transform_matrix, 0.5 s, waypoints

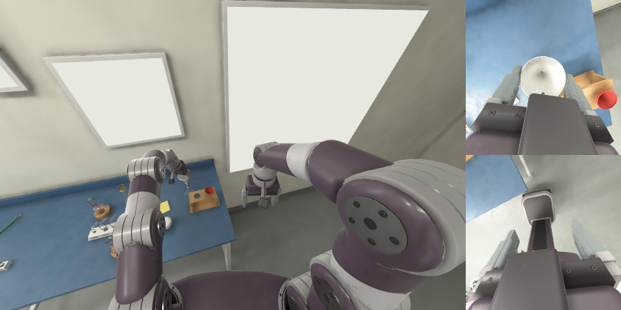R 334 -107 1239, 0 0 -100, 0 -100 0, 94. L 656 267 1031, 32 -9 -94, -26 -97 0, 75. Base. Camera 27 -2 1733, 75 -3 -66, -4 -100 0
right matrix: 1.000 0.000 -0.002 0.334 0.000 -1.000 -0.001 -0.107 -0.002 0.001 -1.000 1.239; gripper: 0.094
left matrix: 0.911 -0.261 0.320 0.656 -0.246 -0.965 -0.087 0.267 0.331 0.001 -0.944 1.031; gripper: 0.075
base: 0.000 0.000 0.000

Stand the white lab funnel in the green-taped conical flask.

right matrix: 1.000 0.000 -0.001 0.333 0.000 -1.000 -0.001 -0.107 -0.001 0.001 -1.000 1.239
left matrix: 0.910 -0.260 0.323 0.656 -0.245 -0.966 -0.087 0.267 0.335 -0.001 -0.942 1.004; gripper: 0.072
